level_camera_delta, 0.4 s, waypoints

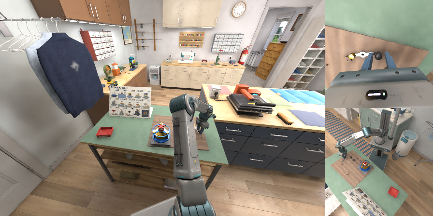R 309 665 623, -1 100 0, 25 0 -97, 36. Base. Camera 1540, 0 57 82, 100 0 0

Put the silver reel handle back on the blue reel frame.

R500503500500499500500 B500500500
